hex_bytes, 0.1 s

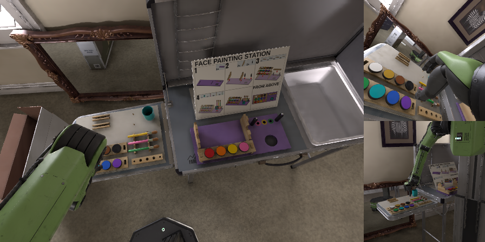R -359 798 197, 12 94 33, -7 -32 94, 64, tips 14 7 124, 24 86 125, 6 86 125, -10 40 66. Base. Camera 1691, -2 91 41, 100 2 0

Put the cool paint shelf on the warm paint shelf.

8008008008008008005438008008008008008008008008008008008007FB800851
